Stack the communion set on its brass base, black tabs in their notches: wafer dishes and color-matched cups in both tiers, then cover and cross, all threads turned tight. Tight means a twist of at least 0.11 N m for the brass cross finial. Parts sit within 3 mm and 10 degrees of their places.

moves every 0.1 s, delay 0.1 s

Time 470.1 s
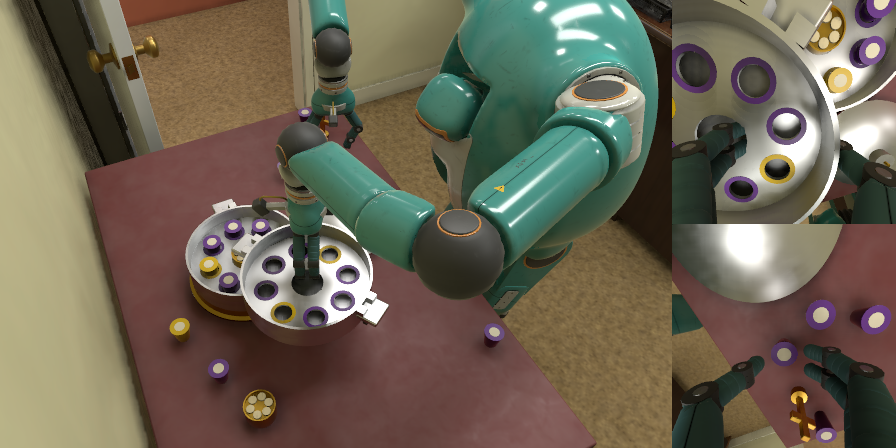C549 R498700485500600500400500494043t500470646i512529647m488530647e496608552 L483685401500600500513500599074t500548645i512457646m488457646e526613343

L474497530500519500500e477502529
L475498529500519501500e478503530
L477498527499518501500e481502528
L479497524499516501500e484501527
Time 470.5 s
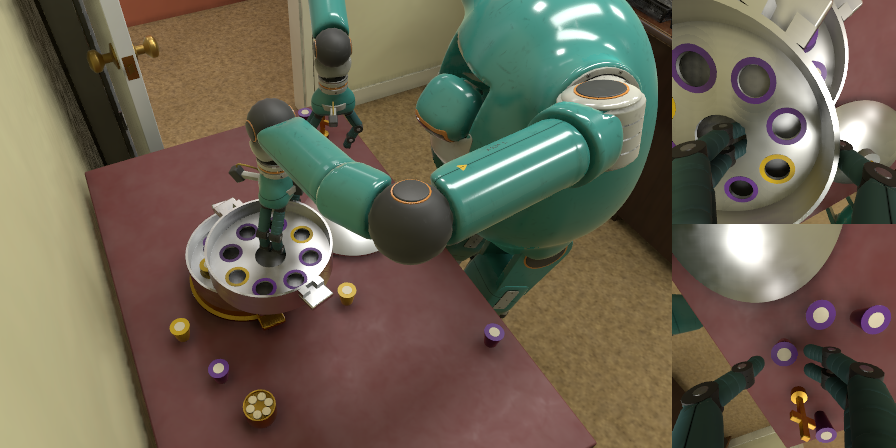C549 R498700485500600500400500494043t500470646i512529647m488530647e496607552 L473684413500600500538500593074t500548645i512457646m488457646e517614356

L485498517499512500500e489501520
L490498511499509500500e494500513
L493501508499507501500e496501509
L494501507499504502500e497501507
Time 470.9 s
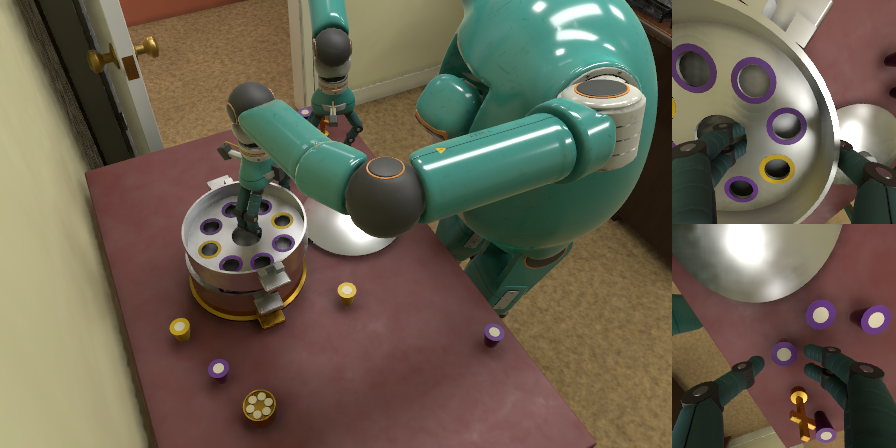C549 R498700485499600500400499494043t500470646i512529647m488530647e496607552 L467684420500600500554500584074t500548645i512457646m488457646e513615363

L496505505499502501500e498503506
L497508504e498504505
L498506502e499503502
L500503500e500501500
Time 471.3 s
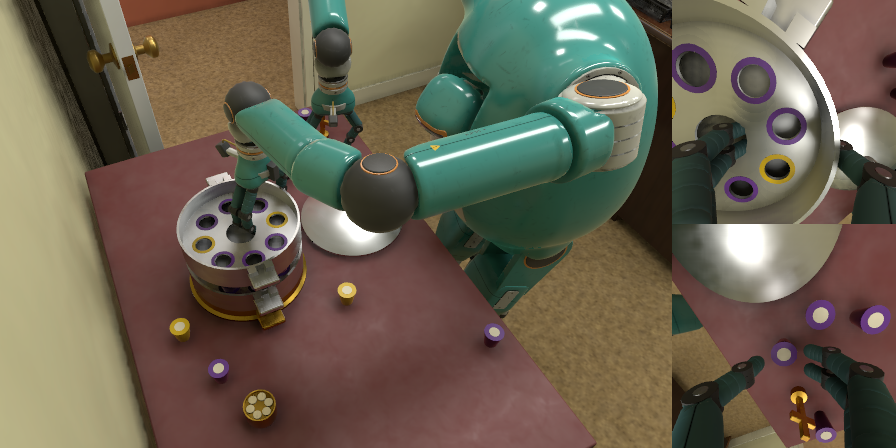C549 R498700485499600500400499494043t500470646i512529647m488530647e496608552 L465686422500600500556500583074t500548645i512457646m488457646e512617365

Le501499500
L500499500
hold
hold
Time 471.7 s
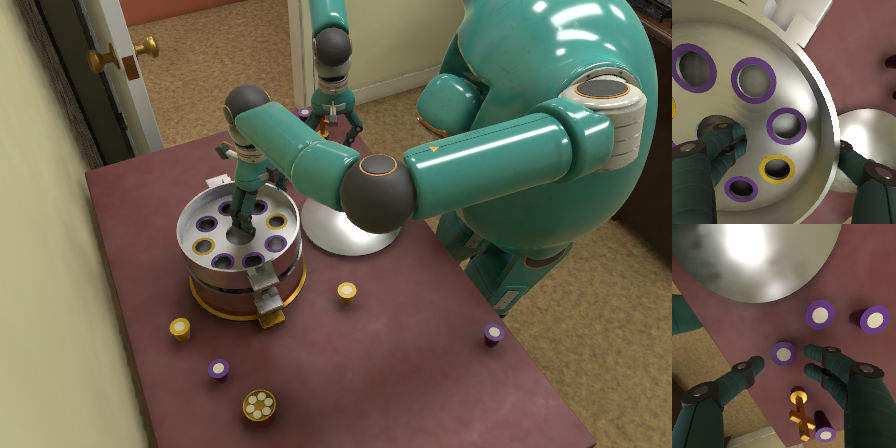C549 R498700485499600500400499494043t500470646i512529647m488530647e497607552 L465687422500600500556500583074t500548645i512457646m488457646e512617365

R500505500500499500500 L500504500500500501500
R500510500 L500509500
R501513500 L501510500
R500513500t500505500i500496500m500496500 L500508501500500501500t500474497i500520498m500522497
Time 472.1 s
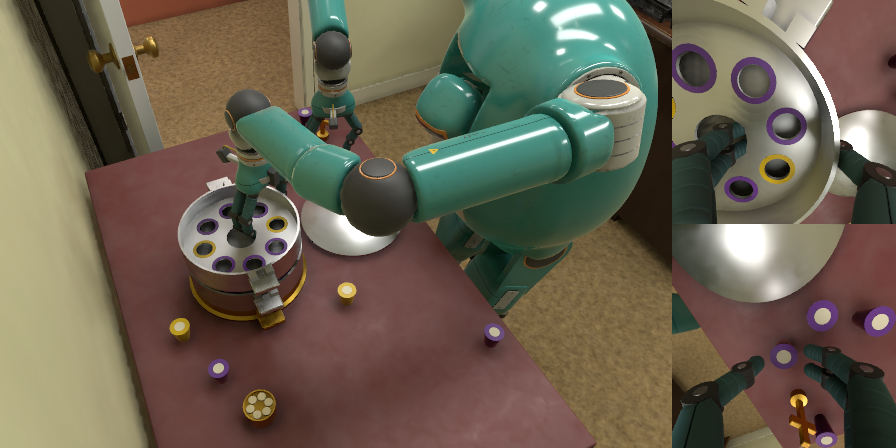C549 R498703485500600500400500493043t500470646i512529647m488530647e496610551 L465690422499600500556500583074t500548645i512457646m488457646e512619365

R500510501t500513500i500488500m500488500 L500505501t500491500i500507500m500507500
R501507501i500488500m500488500 L500503500500500500500t500501500i500499500m500499500
R500503500t500503499i500498499m500498499 Lt500502500i500498500m500498500
Rt500503498i500498499m500498499 L501501500t500503500i500497500m500497500
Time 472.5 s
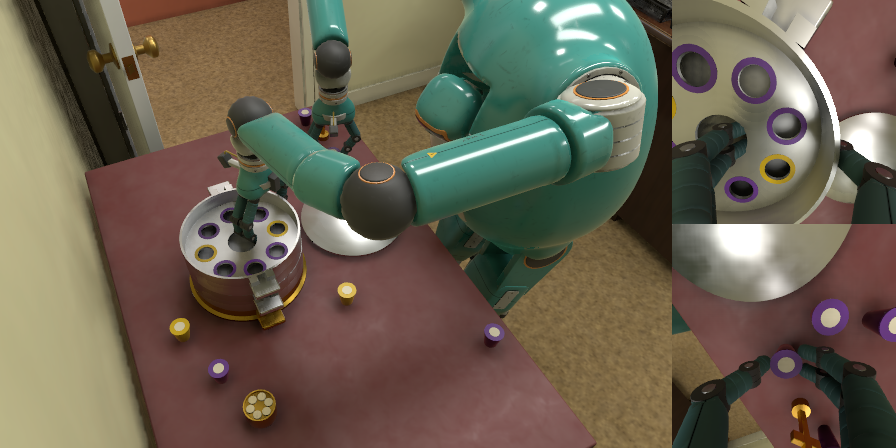C549 R498707485499600500400499493025t500479646i512521647m488521647e496612551 L465692422499600501556500583078t500550645i512455646m488456646e512620365

Rt500505498i500497499m500496499 Lt500503500i500496500m500496500
R500499500 Lt500508500i500489500m500488500
R500492500i500496500 Lt500505500i500488500m500486500
R499483499 Li500488500m500487500
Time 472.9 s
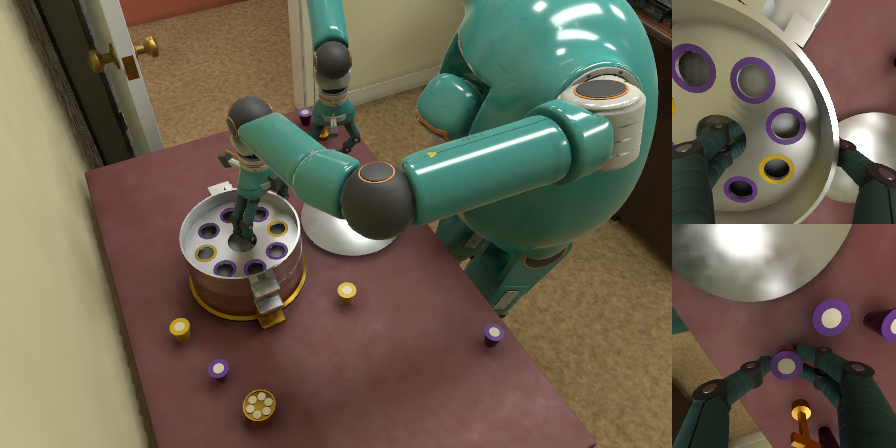C549 R498706485500600500400500493024t500480645i512521647m488521647e496611551 L465692422499600500556500583090t500555645i512449647m488449646e512620365

R498470494 Lm500492499
R497461488e501474495 L500499500m500496500
R495465483500499500500 L500493500m500501500
R494474480500497500500 L500485499i500503500m500504500
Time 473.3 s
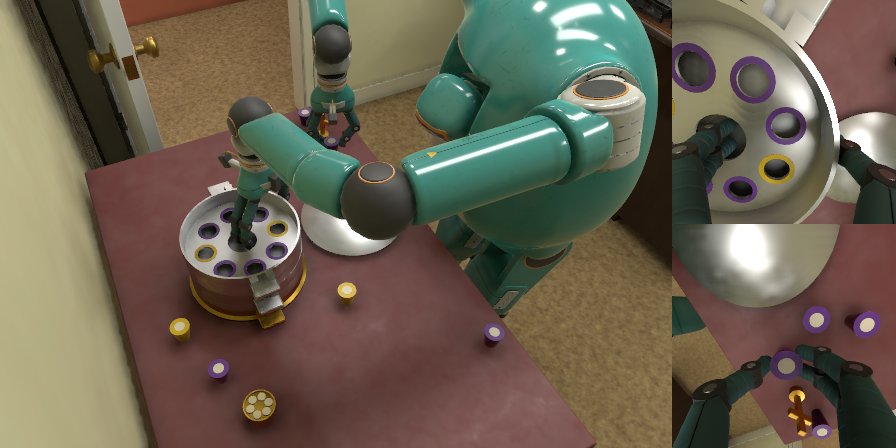C549 R497693482499600500400499493024t500480645i512521647m488521647e496602549 L466692422499600500556500583100t500556645i512440647m488439646e512620365

R492481474500492500500 L500472497i500504500m500505500
R490483466500486500500 L500461494500499500500t500497500i500504500m500505500
R487484455500484500500 L501465480500498500500t500490500i500511500m500511500
R485485446500484500500 L502476466500497500500i500512500m500514500
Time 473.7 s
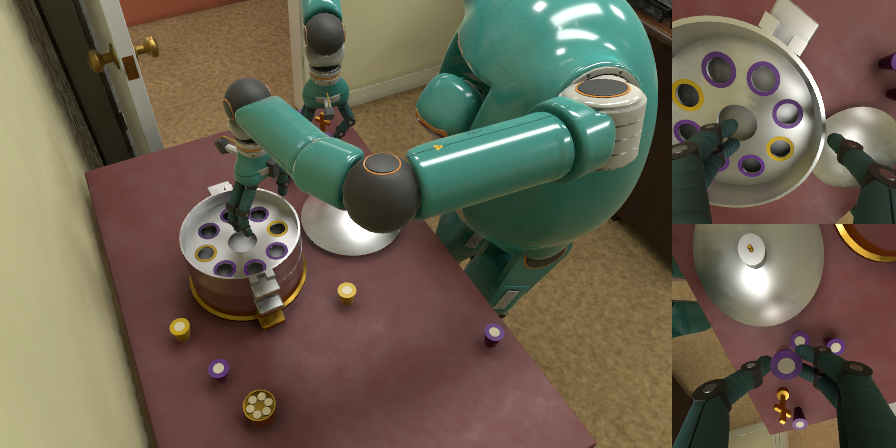C549 R493684469499600500403499478024t500480645i512521647m488521647e491600537 L466679420499600501555500583094t500555645i512443646m488444646e514612361

R484484442500484500500e489496447 L502490452500496500500t500493500i500512500m500513500
R484484443500484500500e493496447 L502499443500495500500t500496500i500510500m500506500
R483483443500485501500e497499448 L503503440500494500500t500496500i500505500m500505500
R483483443500485501500e501501448 L503503441500495500500t500494500i500505500
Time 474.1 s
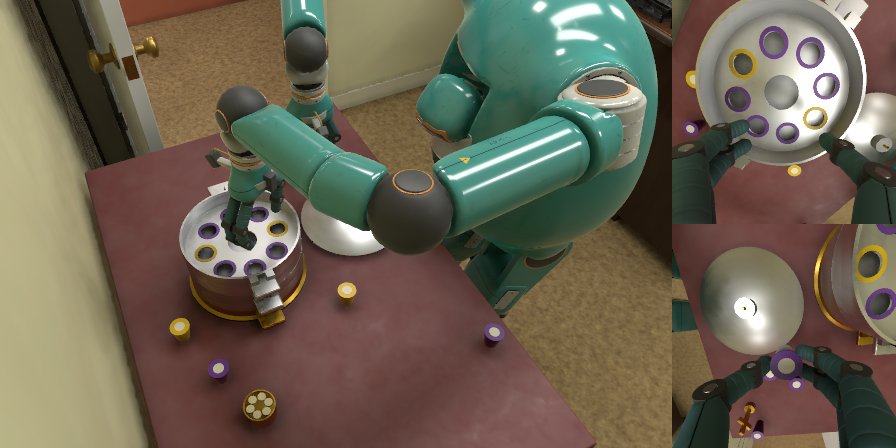C549 R486678444500600500411500455024t500480645i512521647m488521647e488599513 L466675398499600501549500587072t500546645i512457646m488457646e524610346

R483483443499484500500e504503447 L503503440500495500500t500501500m500504500
R484485444499484500500e508504447 L503504440499494499500t500489499i500513499m500512499
R485486449500485501500 L503503441499494500500t500496500i500503500m500503500
R487488456500487501500 L503504441500495500500t500486498i500508499m500508499
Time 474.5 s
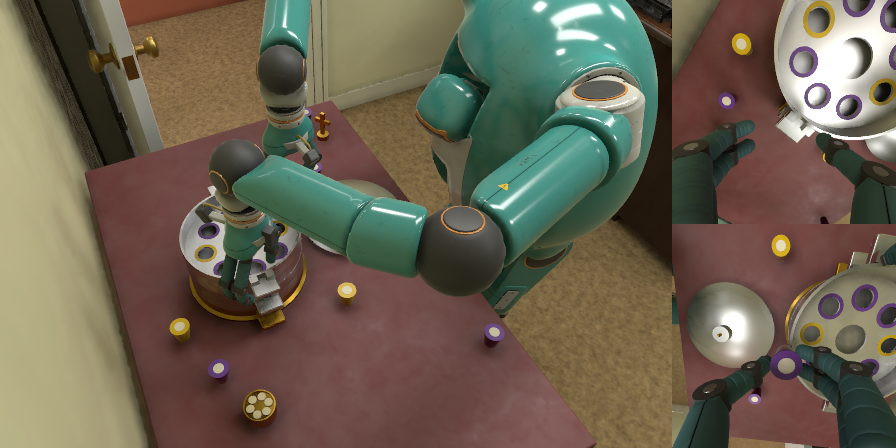C549 R479670419500600500424500435024t500480645i512521647m488521647e491601490 L468676371499600500542500591058t500540645i512465646m488465646e535610335

R490494468499490501500 L503509441500494500500t500502501i500494501m500495501
R493501479499492501500 L502515444500493500500m500495501e515503489
R494511484 L502528454499495500500
R495520486 L501538465t500503500
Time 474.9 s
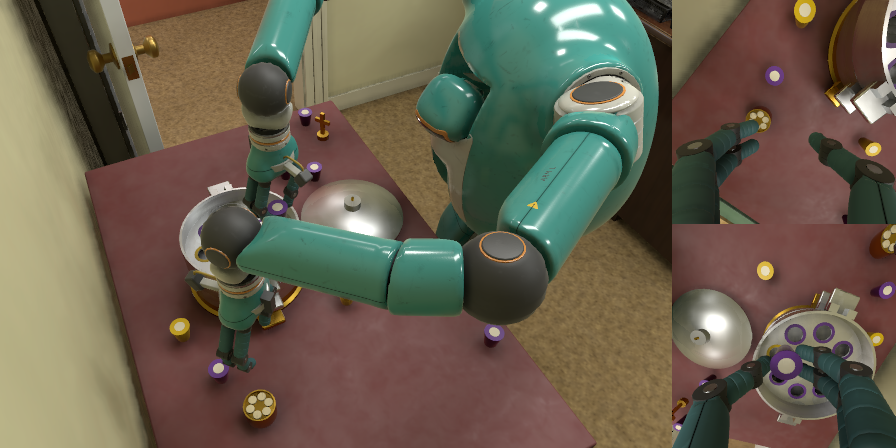C549 R475669407500600500434500425024t500480645i512521647m488521647e495604477 L469681346499600500533500594059t500539646i512462647m488462647e541613330

R496520492 L501540479
R498513497 L500531490
R499507500 L500520498
L500512501
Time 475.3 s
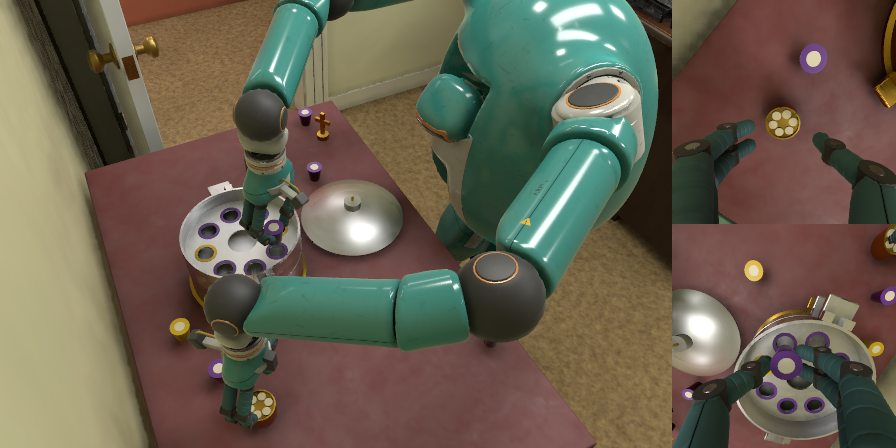C549 R474676403500600500434500425024t500480645i512521647m488521647e496609474 L469697338499600500533501595063t500540646i512460647m488461647e541619330

R500501500 L500507501
L500504500
hold
hold
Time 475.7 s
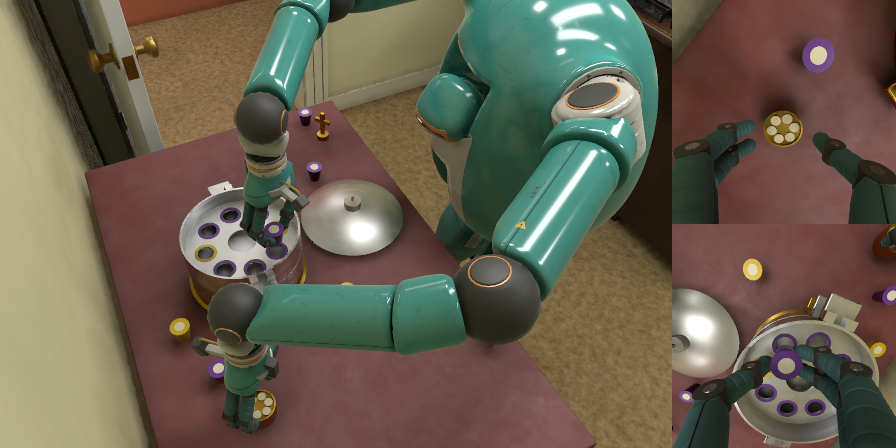C549 R474677403499600500434500425024t500480645i512521647m488521647e496609474 L469700338499600499533501594063t500540646i512460647m488461647e541620330

R501507501498500500500 L500505499
R501514502496500500500 L500511499
R500520502497500500500 L500515500
R499520501 L500514500t500496500i500504500m500504500
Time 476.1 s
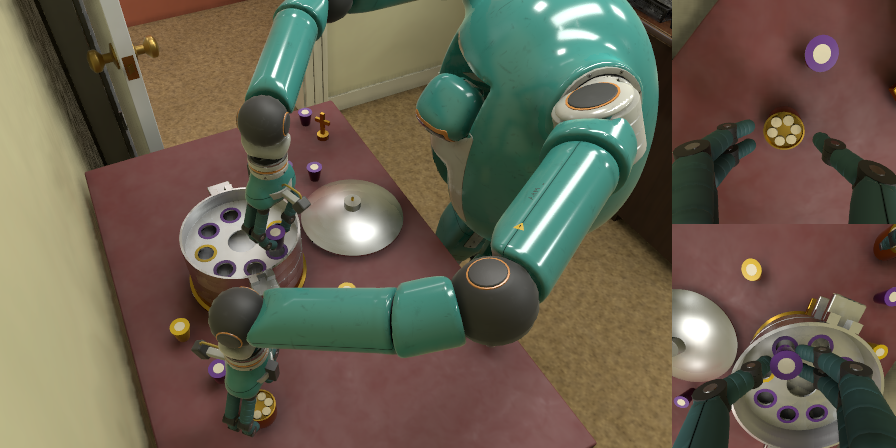C549 R474681404499600496434497425024t500480645i512521647m488521647e495612477 L469703338499600499533501595063t500540646i512460647m488461647e540623331

R500516500e500506499 L500512500t500488500i500512500m500512500
R500510500t500503500i500497499m500497499 L500507500t500488500m500512500
R500504499t500501500i500499500m500499500 L500503500t500498500i500502500m500502500
R500502500t500499500i500501500m500501500 Lt500498499i500501499m500502499
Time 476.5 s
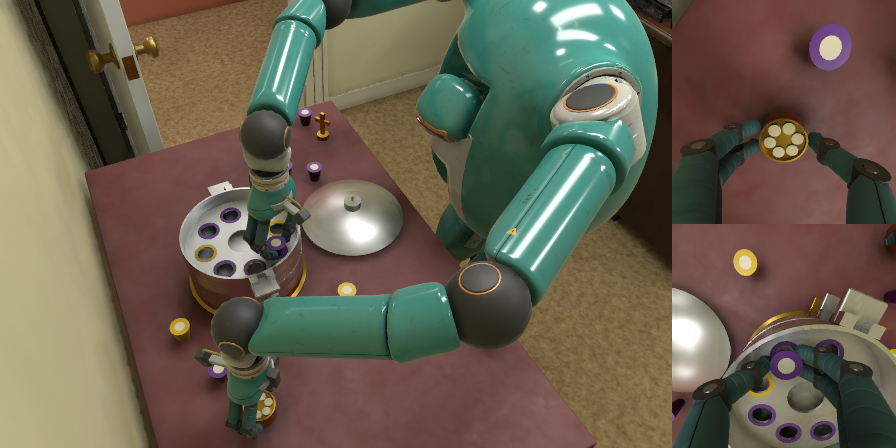C549 R474687404499600496434497425024t500479646i512520647m488521647e495614476 L469707338499600499533501594046t500532646i512469647m488469647e540624331

Rt500498499i500503500m500502500 Lt500495499i500503499m500504499
Rt500497500i500504500m500504500
R500500500t500496500i500505500m500505500
R500499500i500503500m500503500 L500499500
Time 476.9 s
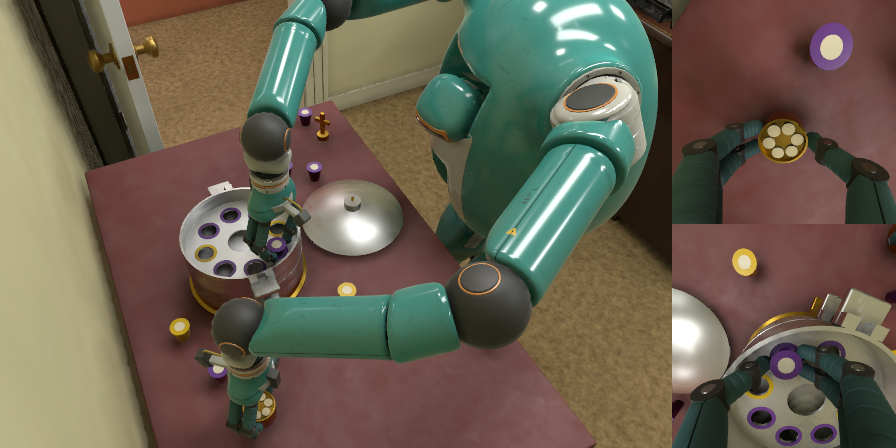C549 R474687404499600496434497425030t500477645i512524647m488524647e495614476 L469707338499600499533501594045t500531645i512469647m488469646e540625331

R500494500t500497500 L500493500
R500486501 L500485500
R501475506 L500472502
R503470512t500496500i500503500m500503500 L499461506
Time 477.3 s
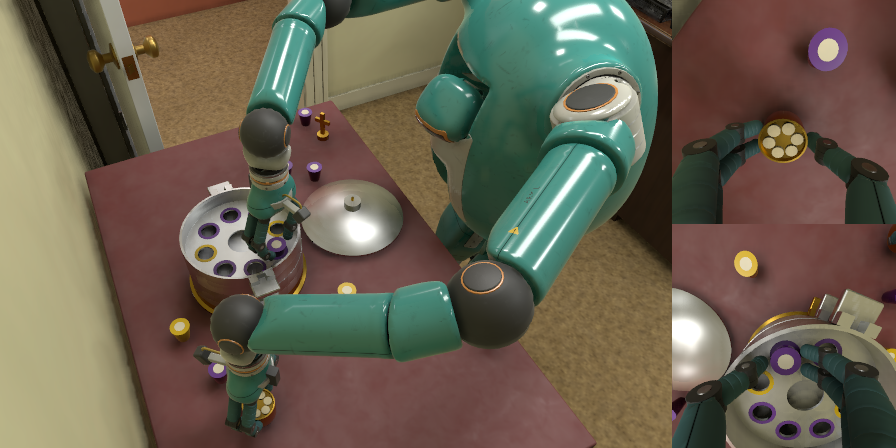C549 R474683404499600496434497425035t500474646i512526647m488526647e494611478 L469703338499600499533501595045t500531646i512469647m488469647e541621330

R505476526t500496500i500504500m500504500 L497452512
R507489539e487483541 L497451520
R508499549501500499500e487487548 L495456531
R510505554e490491551 L492462541
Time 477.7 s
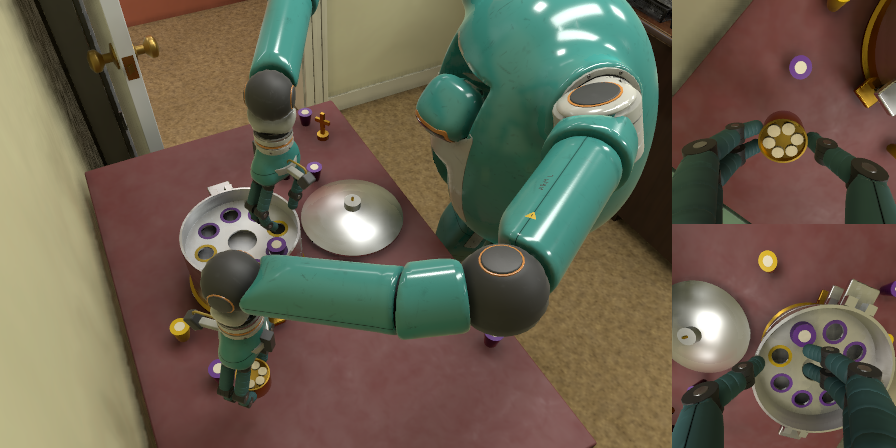C549 R476675417499600496434496425042t500470646i512529647m488529647e489603495 L468682345498600499533501595045t500531646i512469647m488469647e540612330

R511509556501500499500 L491474549
R511508556502500500500 L489482552e478491518
R511510556 L489493555e475495522
R511509555 L490498556
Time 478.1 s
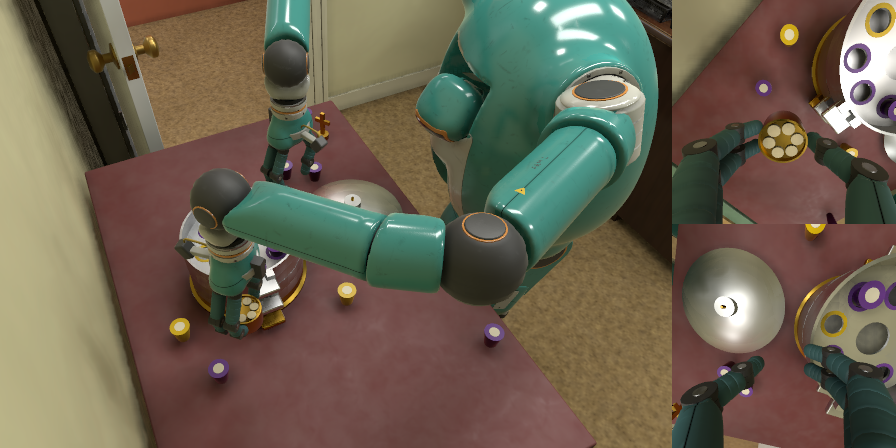C549 R481678442499600498434497425043t500470646i512530647m488530647e487602518 L464672366499600499533501595045t500531646i512469647m488469647e531608338

R510509555501500499500 L490499556501500500500
R510515553502500499500 L490502555
R509525546e508506536 L489502555
R507533536 L490502552
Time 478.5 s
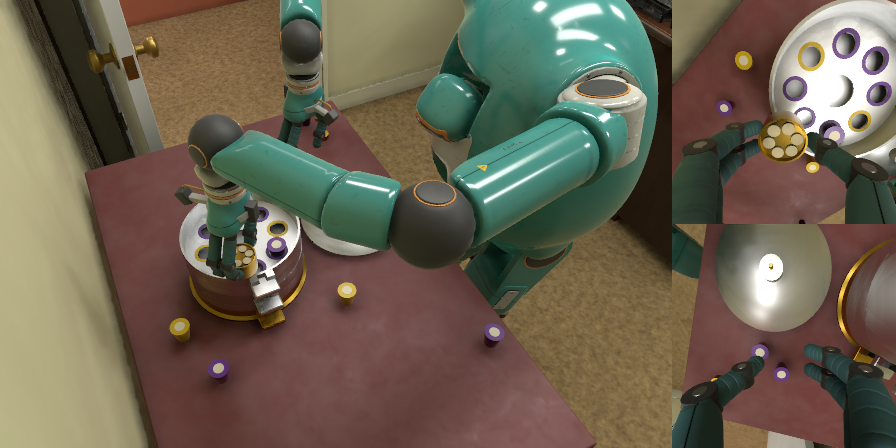C549 R486684465499600499434499425043t500470646i512530647m488530647e491603538 L460672391499600500533500595045t500531646i512469647m488469647e520609351

R504533521 L492504542
R502527509 L494505530
R501519502 L497508516
R500511500 L499508506
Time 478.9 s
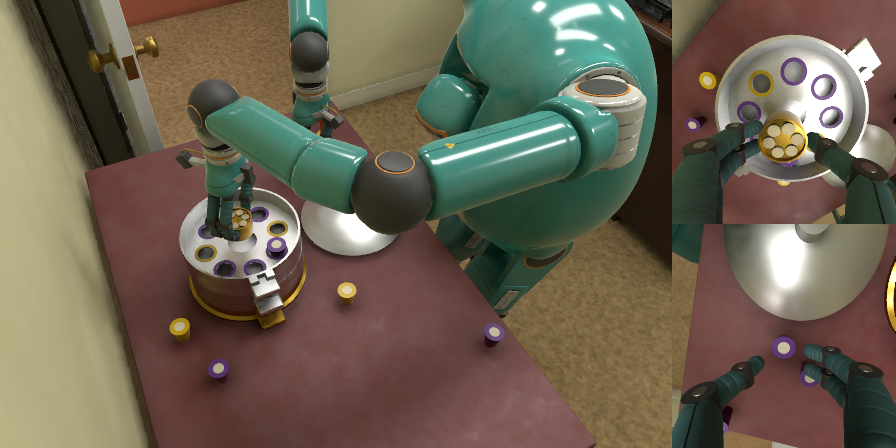C549 R487697474499600499434499425043t500470646i512530647m488530647e491609542 L456674408499600500533500595045t500531646i512469647m488469647e514611361

R500506500 L500506501
R500503500 L500504500
hold
hold
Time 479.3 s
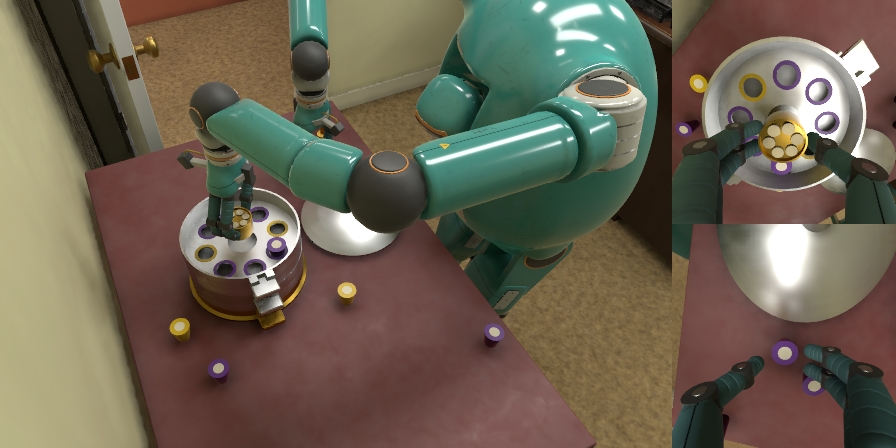C549 R487700473499600499434499425043t500470646i512530647m488530647e491610542 L456677409499600500533500595045t500531646i512469647m488469647e514612361

hold
R500505500 L500504500
R500511499501500500500 L500509500
R500514499 L500516500499500499500
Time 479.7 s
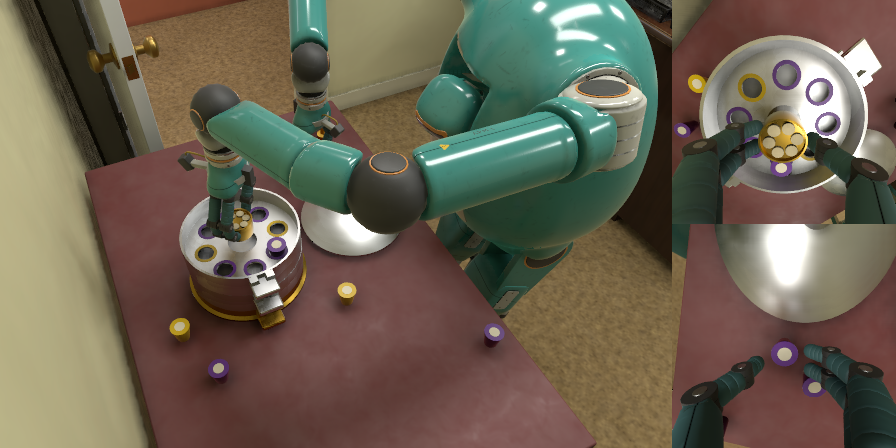C549 R487702473499600500434500425043t500470646i512530647m488530647e491612541 L456679409499600500533500595045t500531646i512469647m488469647e514613361

R500514500t500504500i500495500m500495500 L500520500
R500511500t500512500i500487500m500487500 L500518501
R500507500t500512500m500487500 L500514501
Rt500503499i500497499m500497499 L500509500
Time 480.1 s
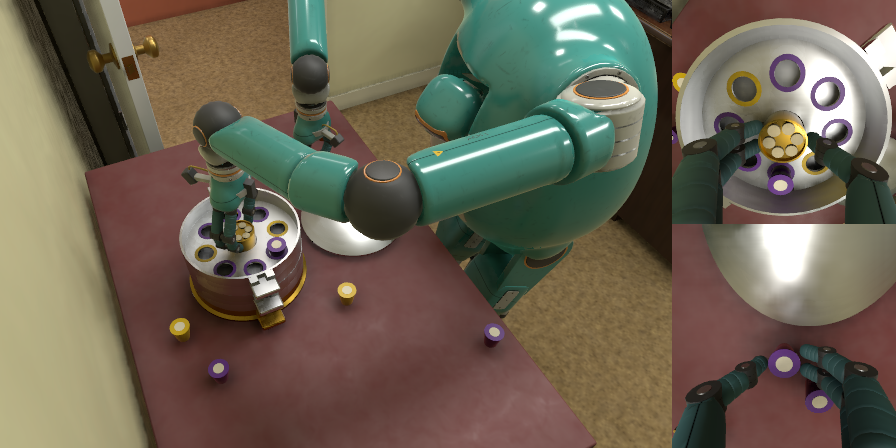C549 R487707473499600500434500425025t500478646i512521647m488521647e490615540 L456686409500600500533500595045t500531646i512469647m488469647e513617362

Rt500503499i500497499m500497499 L500506499t500497500m500503500
Rt500505498i500495498m500496498 L500503500t500499500i500501500m500501500
R500499500i500495499m500496499 L500502500t500501500i500499500m500499500
R500493500 Lt500502500i500497500m500498500
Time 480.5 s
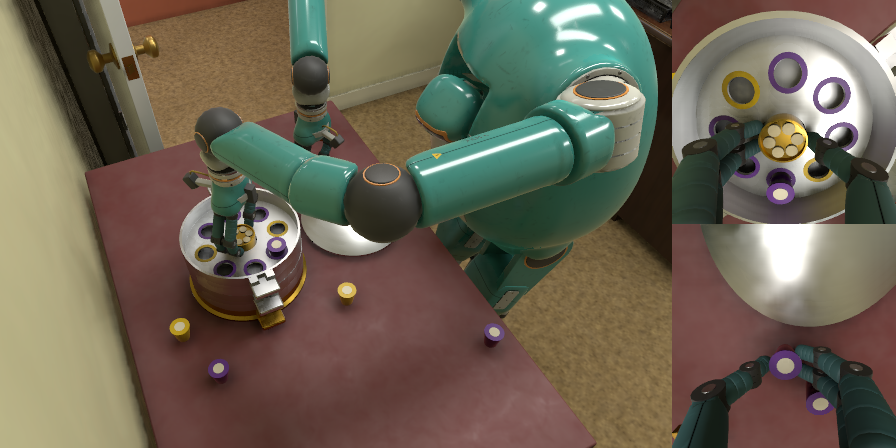C549 R487707473499600500434500425024t500479645i512520647m488520647e490615540 L456688409500600500533501595046t500532646i512469647m488469647e513618363

R499484499t500504499 Lt500503500i500496500m500496500
R497472494e501481499 Lt500505500i500495500m500495500
R495465490e501477495 L501500500t500506500i500494500m500494500
R494470488500502500500 L501494500t500506500i500494500m500494500
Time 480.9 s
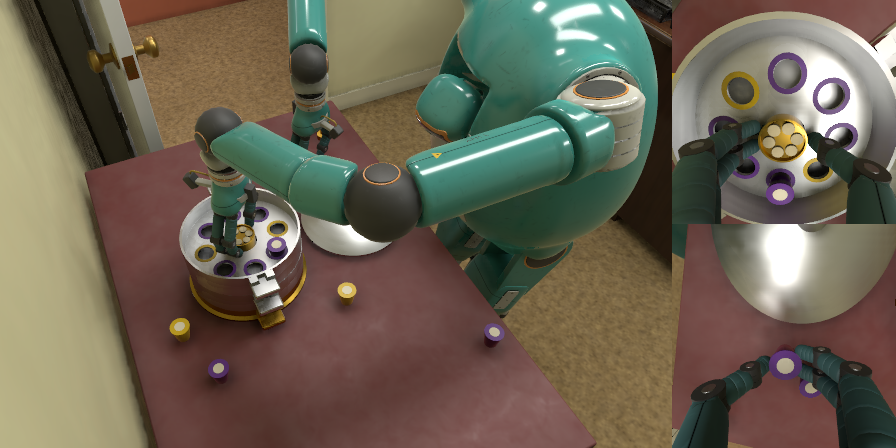C549 R486694470499600500434500425024t500479645i512520647m488520647e491608539 L456687409500600500533501595057t500537646i512464647m488464647e513618363

R494481486500506500500 L500486499t500503500i500498500m500498500
R490482478500513500500 L499474494t500500499
R484478469500519500500 L499468488t500495500i500504500m500504500
R479475459500522500500 L499476486500498500500i500505500m500505500
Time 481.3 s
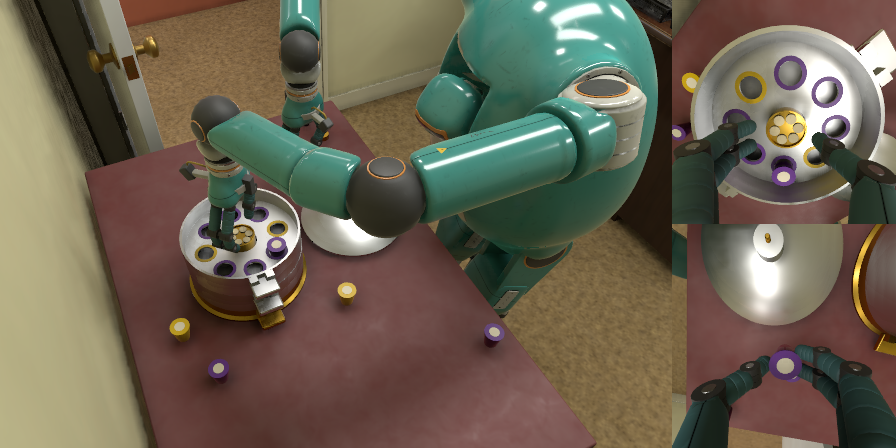C549 R481686462499600500421500438024t500479645i512520647m488520647e489604532 L456678406500600500533501594058t500538645i512463647m488463647e515613360

R477474452500523500500 L498489487500494500500t500495500i500505500m500505500
R476472450500523500500e497490452 L498495485500486500500t500495500i500505500m500505500
R476472451500522500500e500489451 L498496480500478500500t500498500i500501500m500501500
R479476457500521501500 L497500469500472500500t500496500i500503500m500503500
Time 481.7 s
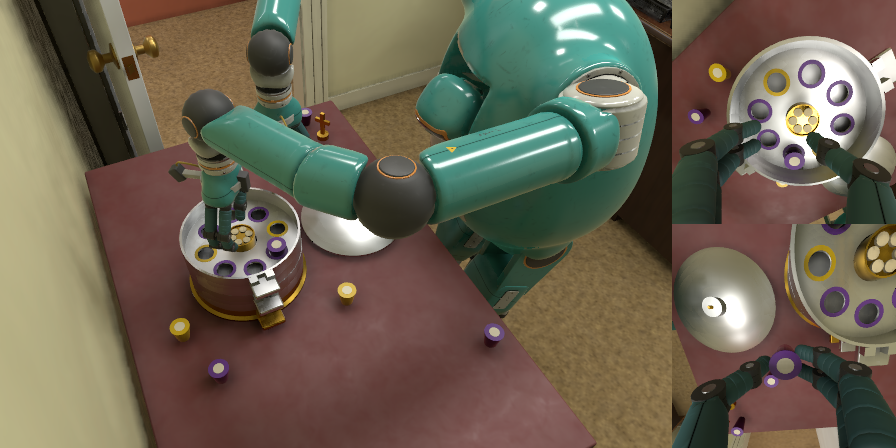C549 R471674441500600501405500468024t500479645i512520647m488520647e488601511 L455674399499600500513500599047t500532645i512468647m488468647e517611357

R482482464500519501500 L496504458500468500500t500499500i500501500m500501500
R486488474499515501500 L495504452500467501500t500497499i500503499m500503499
R491497482499511501500 L495504450500466500500t500498500i500501500m500501500
R493509487500506500500 L496505453500466500500t500500501i500501500m500501500
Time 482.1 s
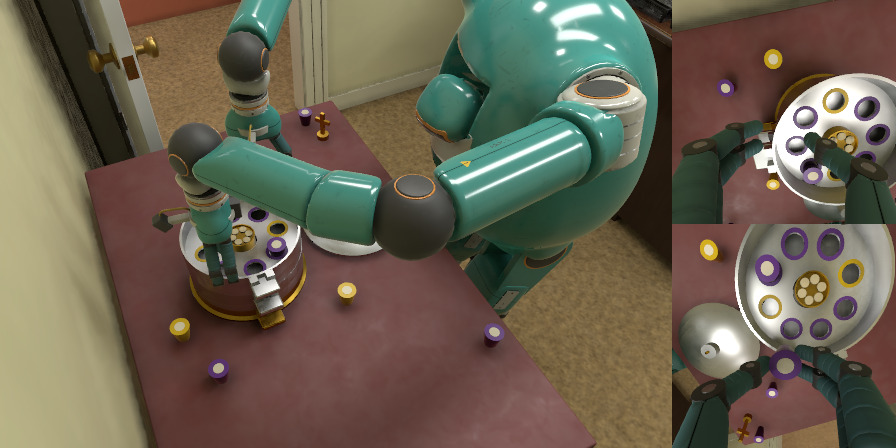C549 R465669428500600500400500492024t500479645i512520647m488520647e489600498 L453676379500600500464500593043t500530645i512470646m488470646e521612349

R493517488500502500500 L496506456500466500500t500501500e508499489
R496518493 L497508464499468500500t500501500
R498513497 L497508474499471501500
R500507499 L498508483500479501500
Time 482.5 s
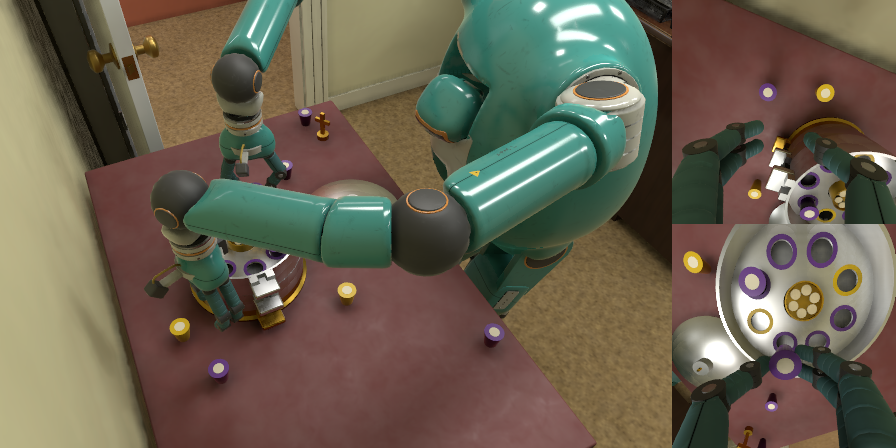C549 R463676425500600500400500494024t500479645i512520647m488520647e489605494 L452679363499600500424500566043t500530645i512470646m488470646e524612346

R501504500 L499511486500487500500
L498520484500494500500
L498531480
L499536484
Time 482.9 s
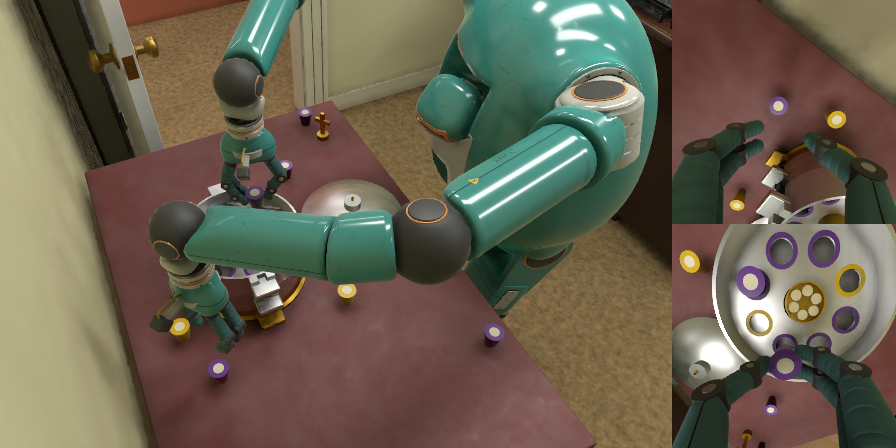C549 R463677425500600500400500493024t500479645i512520647m488520647e489606494 L451690355499600500417499555043t500530645i512470646m488470646e524617345

L499533491
L499523497
L500514499
L500507501
